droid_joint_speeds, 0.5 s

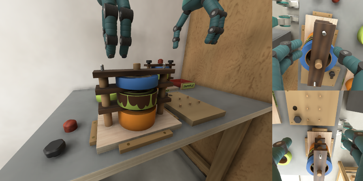R joints 117 97 -75 115 -67 98 46, 406 -327 1067, 1 -1 -100, -100 -1 -1, 99, tips 0 -59 146, 12 58 147, -12 57 147. L joints 136 31 -88 91 -62 82 86, 402 -82 1032, 0 1 -100, 100 1 0, 58, tips 0 38 145, 12 -37 147, -12 -37 146. Torso joints 432. Base. Head -25 18. Camera 188 -39 1011, 86 -39 -32, -42 -91 0

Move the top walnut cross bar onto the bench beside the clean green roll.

[0.03, 0.01, 0.01, 0.01, 0.02, 0.03, 0.14, 0.21, 0.000, 0.000, 0.000, 0.000, 0.000, 0.000, 0.000, 0.000, 0.000, -0.07, -0.36, -0.03, -0.35, -0.08, -0.05, -0.17, 0.54, 0.000, 0.000, 0.000, 0.000, 0.000, 0.000, 0.000, 0.000, 0.000, -0.001, 0.000, 0.000, 0.000, 0.00, 0.00]
